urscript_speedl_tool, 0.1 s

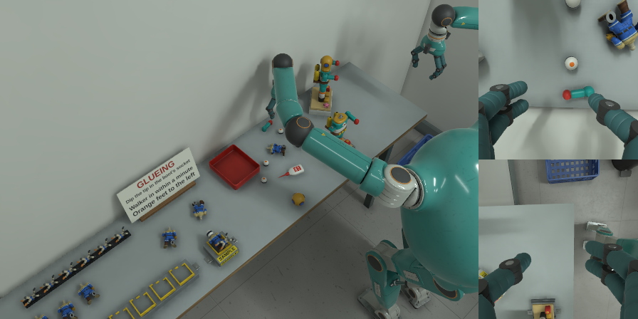R 641 1237 1337, 2 100 0, 66 -1 -75, 61, tips 0 -40 146, 12 38 147, -12 39 147. L 116 1378 1281, 1 100 0, -77 1 -64, 68, tips 0 43 146, 12 -42 147, -12 -42 147. Base. Camera 1475, -3 80 60, 100 3 0

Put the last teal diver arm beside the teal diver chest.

speedl(in_tool([0.000, 0.000, 0.000, 0.00, 0.00, 0.00]), a=5) # right
rq_move(131) # right
set_thumb([0.000, 0.000, 0.000]) # right
set_index([0.000, 0.000, 0.000]) # right
set_middle([0.000, 0.000, 0.000]) # right
speedl(in_tool([-0.105, 0.110, 0.054, -0.04, -0.01, -0.72]), a=5) # left
rq_move(116) # left
set_thumb([0.000, 0.000, 0.000]) # left
set_index([0.000, 0.000, 0.000]) # left
set_middle([0.000, 0.000, 0.000]) # left
set_base([0.000, 0.000, 0.00])
